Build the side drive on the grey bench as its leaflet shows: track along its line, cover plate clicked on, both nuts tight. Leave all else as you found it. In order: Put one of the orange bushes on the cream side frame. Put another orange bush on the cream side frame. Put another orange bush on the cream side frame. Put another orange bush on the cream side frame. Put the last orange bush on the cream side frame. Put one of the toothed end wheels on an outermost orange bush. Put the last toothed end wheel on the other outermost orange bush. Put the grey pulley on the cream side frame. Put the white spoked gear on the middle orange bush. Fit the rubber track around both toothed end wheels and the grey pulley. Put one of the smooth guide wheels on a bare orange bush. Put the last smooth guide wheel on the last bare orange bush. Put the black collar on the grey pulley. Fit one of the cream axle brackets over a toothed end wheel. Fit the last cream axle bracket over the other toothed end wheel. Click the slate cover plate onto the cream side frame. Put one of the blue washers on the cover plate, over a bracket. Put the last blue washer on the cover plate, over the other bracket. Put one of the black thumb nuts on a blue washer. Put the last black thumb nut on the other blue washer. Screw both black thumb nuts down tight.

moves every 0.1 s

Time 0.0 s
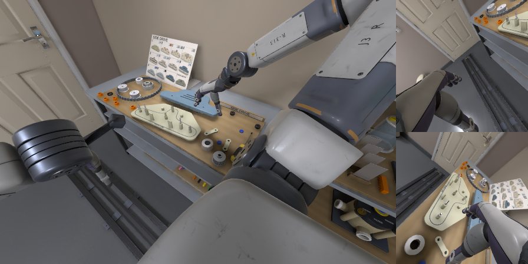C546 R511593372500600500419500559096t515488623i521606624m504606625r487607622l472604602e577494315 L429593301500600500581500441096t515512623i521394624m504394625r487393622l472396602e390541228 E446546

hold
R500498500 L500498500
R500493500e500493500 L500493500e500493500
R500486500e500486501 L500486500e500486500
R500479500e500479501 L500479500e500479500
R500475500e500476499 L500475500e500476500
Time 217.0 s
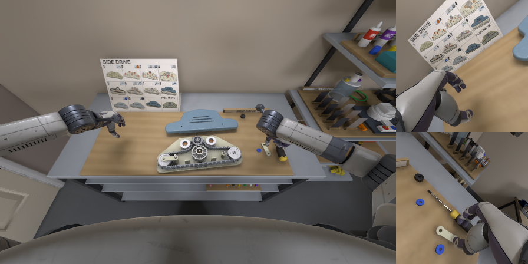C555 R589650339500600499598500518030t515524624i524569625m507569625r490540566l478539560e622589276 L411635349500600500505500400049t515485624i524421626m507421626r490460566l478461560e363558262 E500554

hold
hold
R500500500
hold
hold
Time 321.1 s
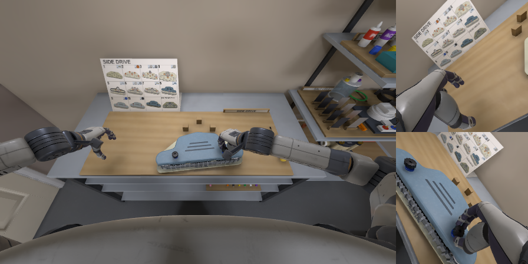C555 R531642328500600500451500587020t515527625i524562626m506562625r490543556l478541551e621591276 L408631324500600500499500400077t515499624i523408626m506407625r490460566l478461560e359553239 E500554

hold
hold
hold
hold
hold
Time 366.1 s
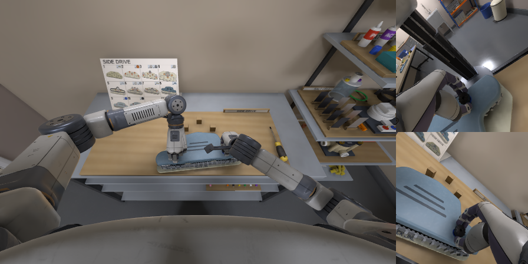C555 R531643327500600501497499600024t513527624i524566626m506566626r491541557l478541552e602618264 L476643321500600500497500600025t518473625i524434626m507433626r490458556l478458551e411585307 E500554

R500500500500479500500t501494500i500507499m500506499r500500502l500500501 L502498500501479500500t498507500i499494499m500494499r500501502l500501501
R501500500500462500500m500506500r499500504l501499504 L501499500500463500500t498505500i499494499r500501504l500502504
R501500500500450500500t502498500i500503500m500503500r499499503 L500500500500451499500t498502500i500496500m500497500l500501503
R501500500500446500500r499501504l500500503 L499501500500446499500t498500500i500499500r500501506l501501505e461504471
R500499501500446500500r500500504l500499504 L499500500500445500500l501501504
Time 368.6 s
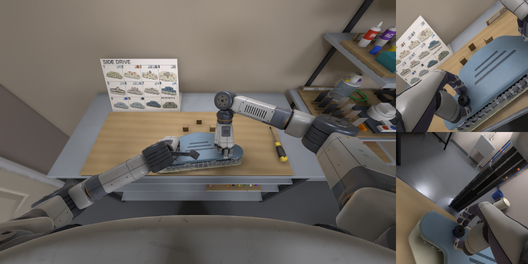C555 R531643327500600501500501400031t515524624i524570626m506570625r490540566l479539560e592586306 L477643321500600500499500400032t515477625i524430625m506430625r490460566l479461560e401618267 E500554

R500502500499505500500t500505500i500494500m500495500 L498501500500505500500t500494500i500505500m500505500
R500502500499520500500t500505500i500494500m500495500 L498502500499520500500t500494500i500505500m500505500
R500501500500539500500t500499500i499494500m500495500e525503485 L499501501499539500500t500500499i500505500m500505500
R500500499500551500500i499498500m500495500 L499500501500552500500i500505500m500505500
R500500500500555500500m500497500 L499500500500556500500i500506500m500500499
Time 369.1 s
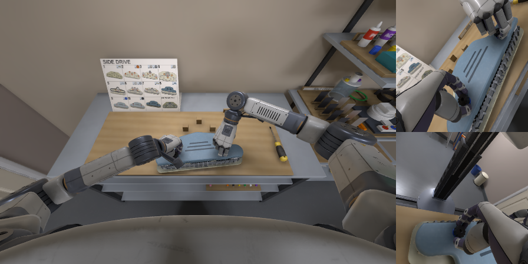C555 R530644327500600500448500415024t514524625i524563626m506563626r490540566l479539560e600587301 L476643322499600500447499415023t517475624i524437626m506436626r490460566l479461560e389609268 E500554

R500500500500556500500t502509499i499496499m500498499r500500499 L499500500500555499500t498495499i500502499m500502499
R501500501500555500500t502516497i499493498m500496498r500500497l500500497 L499500500500554499500t499487498i499504498m500505498r500500498l500500498
R501500500501554501500t503520494i499490497m500493496e536497466 L499500501500553499500t500481495i499506497m500508497r500500497l501500497e489460529
R500500500501552501500r500500497l501500497 L499500501500553499500i499508497m500508497e498463535
R500500500501551501500t503519495i499489497m500491497r500500497l501501498 L499500502499551499500m500509497r500500497l501499497
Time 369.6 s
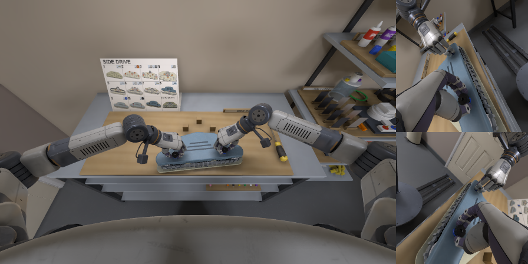C555 R531644327501600500400501490020t513528624i524563626m506564625r490540563l479539556e617587285 L476643321499600500400499491020t518472624i524438625m506436625r490460563l479461557e381589280 E500554

R500500499500552501500t503518495i498489497m499491497l501501498e518508468 L500500502499552499500r500500497
R499500499500554500500r500500497l500500498e507528462 L500499502500554499500l500500498
R499500499500555500500m499490496l500500498e493547458 L500499502500556499500r500500497l500500498
R500500500501556500500t505518495r500501497l500500498e484548465 L501499502500556500500
R500500500501557500500 L501499502500557500500t498484495i498509497r500499497l500499498
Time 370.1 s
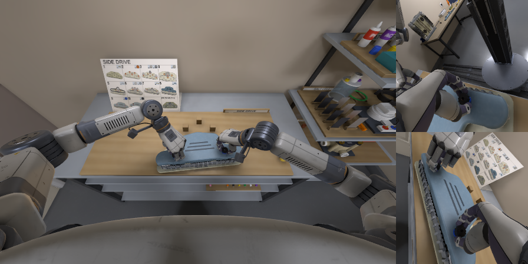C555 R531644327500600499433500574020t513528624i524563626m506564625r490540559l479540553e618601268 L476644321500600500433500574020t519472624i525437625m507436625r490460559l479460554e394588295 E500554

R500500500501557500500r500501498l500501498 L501499501500557500500
R500500500501557500500 L501499501499557500500
R500499499500549499500 L501499502499549501500r499499499l500499498
R500499499500530499500r500501499l500501499 L501499501500529501500
L501499501500511500500
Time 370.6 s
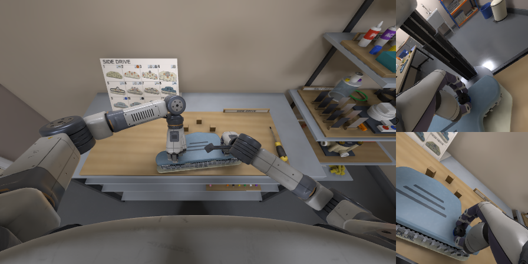C555 R531644327500600500500500600020t514528624i524563626m506563625r490541557l478541551e602618263 L476644321500600500500500600020t518471624i524437625m507436626r490459557l478459551e411586306 E500554

Lt497485496m499510496r500499499
Rt502516496i498490497m500492497r499501499 L502499501500501500500
Rt502518495i498489496m500491496
Rt502512497i499493498m500494498r500501500 Lt498490497i499506498m500507497
R500499498500499500500t501503500i500498500m500498500r501500500 L503499501501499500500t499498500i500502500m500502500
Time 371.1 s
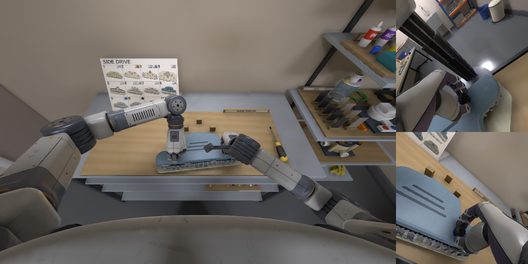C555 R531644327500600500501500600020t514528624i524563626m506564625r490542556l478542551e601619264 L476644321500600499501501600020t518471624i524437625m506436626r490458556l478458551e411586307 E500554

R500499498500497500500t500498500i500501500m500501500 L504499501501497500500t500502500i500499500m500499500
R500500498500492500500t500496500i500503500m500503500r500499500 L503499501501493500500t500504500i500497500m500497500
R500500499499483500500t500493500i500508499m500506499r500499501l500499501 L503499500500484500500t499506499i499494499m500493499r500501501l500500501e491499496
R500500500499467500500t501495500i499508499m500507499r500499504l500498504 L502499500500467500500t498505500i499494499r500501504l500501503
R500500500500453500500t501498500i499506499l500499503 L500500500500453500500t497503501i499495500m500496500l501503504
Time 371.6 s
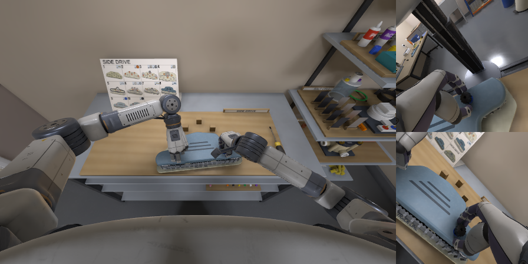C555 R530644327501600499468501595035t515521625i524572626m506571625r491541559l478540553e607614264 L477643322500600500469499595034t517477624i524429625m506428625r490459559l478459553e407586305 E500554

R500500500500446500500i499501500m500502500r499499507l501499505 L499501499500446500500t498501501i499498501m500499500r500501507l501502505
R500499500500446501500m500499500l501499504 L499500499500446500500t498500500m500501500l500501503
R500499501500446501500i500498500r500500504l501499504 L499500500500446499500i500501500r500500504l500500502e462500468
R501499501500447501500r500500502 L499500500501447499500r500500502l500500502
R501499501499446501500r500500502l500500502 L500500500501446499500r500500502
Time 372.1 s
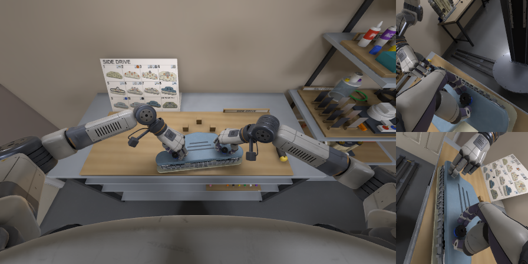C555 R531644326501600500405501532034t515522625i523572626m506571625r490540565l479539559e619597271 L476643322499600500405499532034t515478624i524429625m506429625r490460565l478461558e389588290 E500554

R500499501499445501500 L500500499501446499500l501500502
R499499501499446501500 L500500499500447499500e482511467
R499499501500447501500 L501500499500448499500e495532462
R500500500500446501500 L501500499501446500500l500500501e505543461
R500500500500445500500 L500500500501445500500
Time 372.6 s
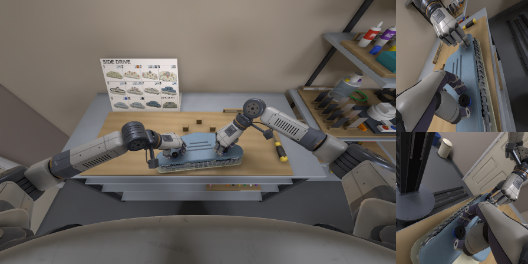C555 R531643327500600500412500452034t515522625i524571625m506571625r490540566l479539560e610595287 L477644321499600500412499453034t515478624i524429625m506429625r490460566l479461559e382597273 E500554

R500500500499445500500 L500499501501444500500
R500500501499445499500 L500500501501445500500
R499500501500445499500e466483534 L500500500501444500500
R499500500500448499500e472469535 L500500500501448500500
R501500500500466499500 L500500499500465501500
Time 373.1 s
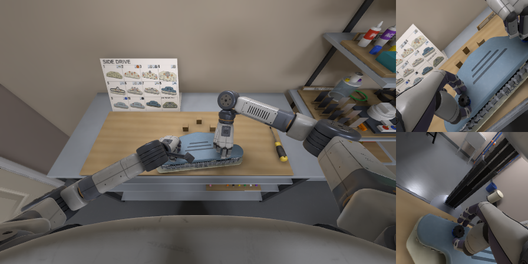C555 R530643327500600500494500400034t515522625i524571625m506571625r490540566l479539560e593588304 L477643322501600501492501400034t515478624i524429625m506429625r490460566l479461560e398617266 E500554

R501500500500485500500e493485511
R501500500
R500500501500500500500 L501500500500500501500
hold
hold
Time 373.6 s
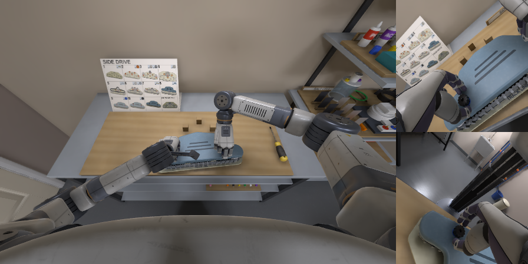C555 R531643327500600500500500400034t515522625i524571625m506571625r490540566l479539560e591584307 L477643322500600501499501400034t515478624i524429625m506429625r490460566l479461560e403620266 E500554

R500500500500503500500t500505500i500495500m501495500 L499501500500503500500t500495500i500505500m500505500
R500500500500509500500 L498501500499508499500
R500501500500526500500t500505500i500495500m500495500 L498501500499526500500i500505500m500505500
R500501500501543500500t500500499i500495500m500495500 L499500500500543500500t500501500i500505500m500505500
R501500500500553500500t501500500i500495500m500495500 L499500500500554500500i500505500m500505500
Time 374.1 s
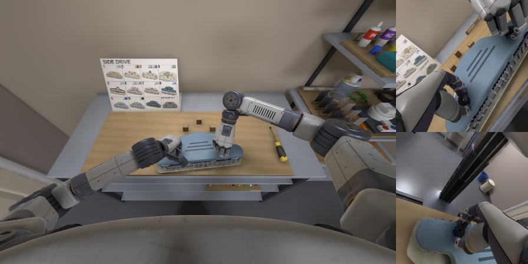C555 R530644327501600500460501408024t514525624i524565626m506564625r490540566l479539560e597586303 L476644321499600500459499409025t516475624i524436626m506435626r490460566l479461560e394613266 E500554

R501500500500556500500i500494500m500495500 L499500500500556499500i500505500m500505500
R501500500500555500500t501503499i500498499m500499499e539501468 L500500500500555499500t499499500i500501500m500501500
R501500500501555500500t501510498i499497499m499496498r500500498l500500498 L500500499499554499500t500493499i499504499m500503499r500500499l500500499
R501500501501555500500t502516496i499494498m499493497r500500497 L500500499499554499500t500486497i499506498m500506497r500500497l501500497
R501500500501554501500t502517496i499492498m499491497l501500497 L500500500499554499500t501482495i498509497m500508496
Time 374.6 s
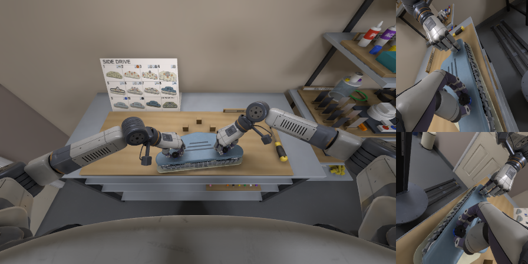C555 R531644327501600500402501479021t514527624i524563626m506564625r490540564l478539558e615587287 L476644321499600500402499479021t516474624i524437626m506437625r490460564l479461558e382595275 E500554

R500500500501554501500i499490497m500490496r500500497 L500500500500554499500t500484496r500500497l501499497
R500500499500553501500t502516496i498490497r500500497l501501497e516513466 L500499500500553499500t500483496i498511497m499509497r500500497l501499497
R499500499500554501500r500500497e503535461 L500499500500554499500r500500497
R500500499501556500500i498491497r500500497l500500498e490549460 L500499501500556500500r500500497l500500498
R501500500501557499500r500501497l500500498 L500500501500556500500
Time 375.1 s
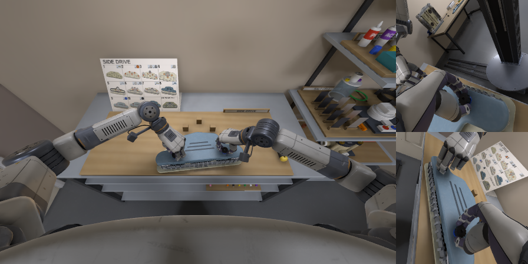C555 R530644327500600499424501565020t513528624i524562625m506564625r490540560l479540554e620597270 L476644321501600500425500566020t516473624i524437626m505438626r490460560l479460554e393593291 E500554

R501500500501558499500 L500500501500557501500r500499497l500500498
R501500500501557500500t504516496r500501498l500501498 L500500501500556501500
R501500500501556500500 L501499501500555501500e538486531
R501499499501541500500r500501498l500501498 L500499501500540501500t499484495r500499498l500499499e526483524
R500499499500521499500 L500499501500520501500
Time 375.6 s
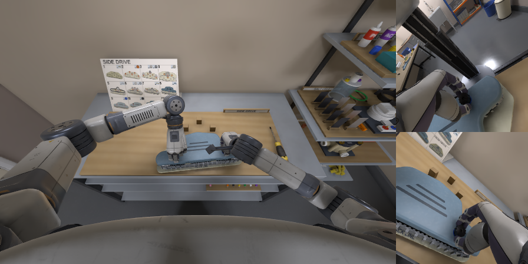C555 R531644327499600500498500600020t514528624i524563626m506564625r490542557l478541551e604616264 L476644321501600499498501600020t516472624i524436626m505438626r490459557l479460552e411589305 E500554

hold
Rt502515496r499501499l500501500 Lr499499499l500499499
hold
hold
Rt501509498i499495499m500494498 L501499502t499491498i499507498m500505498
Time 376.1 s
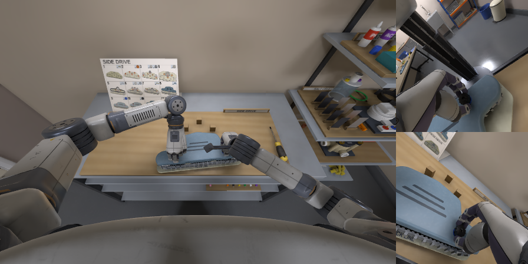C555 R531644327500600500500500600020t514528624i524563626m506564625r490543556l478542551e602618265 L476644321500600499500501600020t516472624i524436626m505438626r490458556l478458551e411588306 E500554

R500498498500498499500t500501500i500499500m500499500 L501499502502498501500t500499500i500501500m500501500
R500498498500493499500t500498500i500502500m500502500r501500500 L501499502502494501500t500502500i500498500m500498500r501500500
R500499499500486500500t500496500i500503500m500503500 L501499501501486501500t500504500i500497500m500497500
R500500499500470500500t500493500i499507499m500506499r500499502l500499501 L500500501501470500500t500508500i499492499m500492499r500501502l500501501
R500500499500456500500t501496500i499507499m500506499r500499504l501498505 L500500500501456500500t499504500m500492499r500501504l500501503
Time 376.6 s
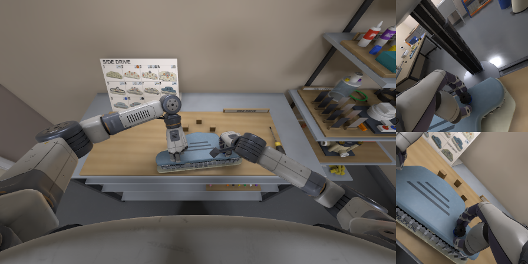C555 R530644326501600500472500596032t514523624i524569626m506570626r490542557l478542552e607614265 L476643322500600501472499596033t516478624i524430626m505431626r490458557l478459551e408589304 E500554

R501500500500447500500i499504499l500499503 L499500500501447500500m501495499l500501503e462504473
R500499500500445501500i500501500m500501500r500499506l501497504 L500500500500445500500t499499500i500500499m501499500r500501507l501502506
R501499501500445501500l501498503 L499500500500445499500i500502500l500500504
R501499501499447501500m500499500r500499505l501499503e507476521 L499501499500447499500m500501500l500500503
R501499501499447500500r500500502 L499500499501447499500r500500502l500500502
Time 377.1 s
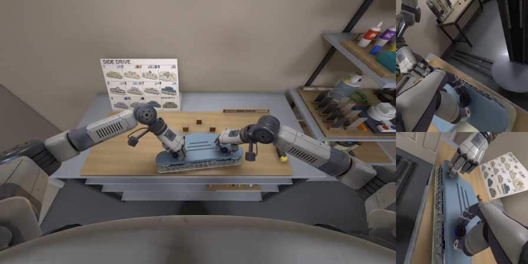C555 R531644327501600500407501536035t515522624i524572625m506572625r490540565l479539558e620596271 L476643322499600500407499535035t515478624i523428626m506428626r490460565l478460558e390591289 E500554

R499499501499446501500r500500502l500500502 L500500500501446500500
R499500501500445501500 L500500500501446499500
R499500500500446501500l500500501 L501500499501447499500l501500501e491521465
R500500500500447500500 L501500499501448499500e501534465
R500499500499448500500 L500500499500448499500
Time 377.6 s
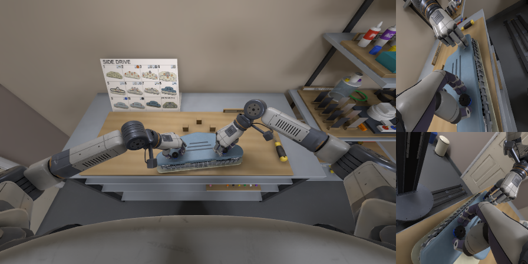C555 R531644327500600501411501455035t515522624i524572625m506572625r490540566l479539559e611594286 L476643321499600500410499456034t515478624i523429626m506428625r490460566l479461559e382597273 E500554

R500500500499447500500 L500500501501446500500
R500500500499446499500 L500500501501445500500
R500500500500445499500e464489532 L501500501501445500500
R500500501500445499500e468474535 L500500500501445500500
R500500501500459499500e479472527 L500500499501459501500
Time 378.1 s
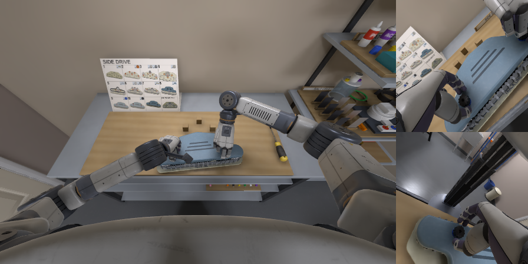C555 R531643327500600500491500400035t515522624i524572625m506572625r490540566l479539559e594589303 L476643322501600501490501401034t515478624i523429626m506428625r490460566l479461559e396616266 E500554

L500500499500479501500
R501500500500495500500
R500500500500500500500
hold
Rt500502500i500498500m500498500 Lt500497500i500503500m500503500
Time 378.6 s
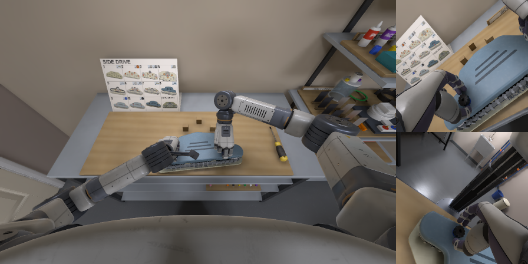C555 R531643327501600500500500400035t515522624i524572625m506572625r490540566l479539559e591585306 L476643322500600501500501400034t515478624i523429626m506429625r490460566l479461559e402620266 E500554

R500501500500502500500t500505500i500495500m500495500 L500501500500502501500t500495500i500506500m500505500
R500501500500505500500 L499501499499506501500t500495500i500506500m500505500
R500501500500520500500t500504500i500495500m500495500 L499501499499520500500t500495500i500506500m500505500
R500501500500539501500t500499500i500495500m500495500 L500500500499539500500t500501500i500506500m500505500
R500501500500552501500i500495500m500495500e536505475 L499500501499552500500i500506500m500501500
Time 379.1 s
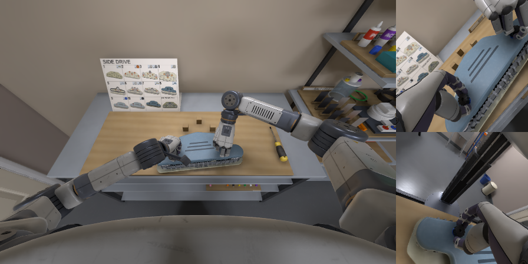C555 R531644327500600500464500407024t514525624i524564625m506564625r490540566l479539559e596587303 L476644321499600500464499407024t516475625i524437626m506435626r490460566l479461559e395614266 E500554

R501500500500556500500i500495500m500495500 L499500500499556500500t499494499i500503499m500502499
R501500500500556500500t501505499i499499499m500499499 L499500499499556499500t500486497i499504498m500503498r500500498l500500498
R500500501500555500500t501512498i499496499m500496498r500500498l500501498 L499500500500555499500t500480495i499507497m500507497r500500497
R500500501501554500500t502518496i499494498m499493497r500500497l501500497 L499500501500553498500i499509497m500508497l500500497
R500500501501554501500i499492498m499491497l501501497e532495467 L500500501499553499500i499510497m500509497r500500497
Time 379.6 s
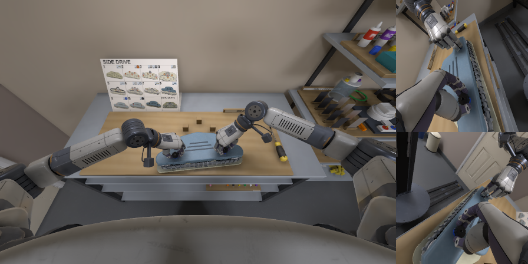C555 R531644327501600500403501474021t515527624i524563625m506564625r490540564l479539557e614588288 L476644321498600500404499473020t516472624i524437626m506436625r491460563l479460557e382596274 E500554

R500500500501554501500t502517495i499491497m499490496r500500497l501501497 L500500501499554499500r500500497l501500498
R500500500500552501500r500500497e518508468 L500500501499554499500l501499498
R499500500500553500500i498491497l500500498e506531462 L500500501499555499500r499500497l500499498
R500500500500555500500m500490496r500500497l500500498e492548459 L501499501499556500500
R501500500500557500500e483549465 L501499501499556500500r500499497l500500498
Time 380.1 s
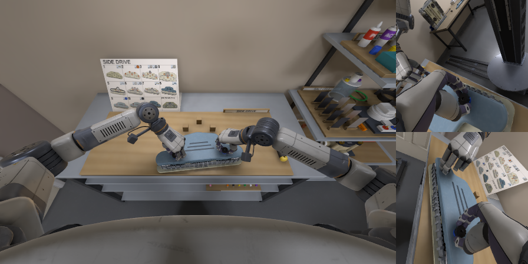C555 R530644327500600499421500561020t514528624i524562625m506564625r491540560l479540553e620597271 L476644321499600500421499561020t517472625i524437626m507436625r490460559l479459554e392593290 E500554

R501500500501558500500r500501497l500501498 L501499501499558500500
R501500500501557499500 L501499501499557500500m499508497r500499498l500499498
R501500500500556499500 L501499501499556500500
R501499499500547499500t503516496r499501499l500501499 L501499501499547500500e530484526
R501499499500528499500 L501499501500527500500t497483495m500507497r500499499l500499499
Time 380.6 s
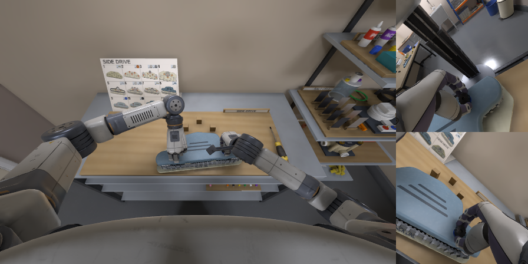C555 R530643327499600500497500600020t513528624i524562625m506564626r490542557l478541551e604617263 L476643321500600500497500600020t520471624i524436626m506437625r490459557l478459552e410589305 E500554

hold
Rm499489496r500501499 Lt494484495i498512496r500498499
hold
hold
R502499499499499499500t503509498i499495499m500494498 Lt496491497i499507498m500504498e500495502
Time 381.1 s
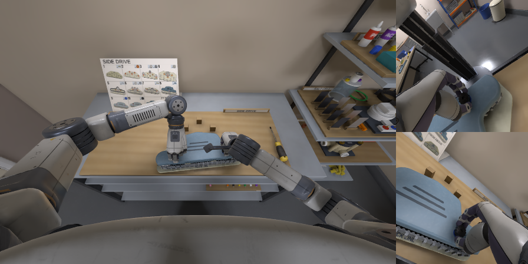C555 R530643327500600501501499600020t513528624i524562625m506564626r490543556l478542551e601619263 L476644321500600500500500600020t519471624i524436626m506437625r490457556l478458551e412588306 E500554

R503499498499498499500t500501500i500499500m500499500 L501499500500499500500t500499500i500501500m500501500r500501500
R503499498499494499500t500498500i500502500m500502500 L501499500500494500500t500502500i500498500m500498500e495490502
R502499499499487499500t500496500i500504500m500504500 L501499500500487500500t500504500i500496500m500496500
R502500499499473499500t500493500i499507499m500506499r500499502l500499501 L500499500500474500500t498507500i500492500m500493500r500501502l500501501
R501501499499460499500t501496500i499507499r500498504l500498504 L500500499500461500500t497505500i499494499m500494500r500501504l500501502
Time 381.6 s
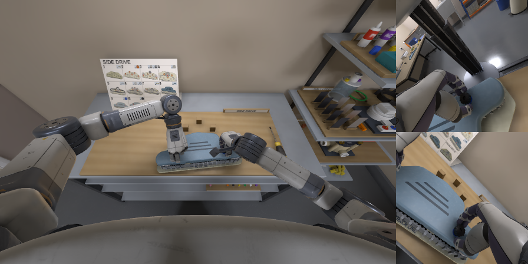C555 R531643327501600500475500597032t513523624i524569625m506570626r490542557l478541552e606615263 L476644321499600500474500597032t519477625i524429626m506430625r490458557l478458551e408586306 E500554

R501501500499452500500t502498500i500504500m500503499r500499503l500499503 L499500500500453500500t496502500i500497499m500497500r500503505l501502505
R500500500499450500500r500499506l501499505 L499500500500451500500t497500500i500501500r500501506l500501503
R500500500499450501500m500499500l501499504 L499500500500451500500t498500500i500501500m501500500l501502504
R501500500499451501500r500499504l501499504 L500500500501451500500r500499503l501502503
R501500501499451501500r500500502l500500502 L500500500501451499500r500500502l501501504
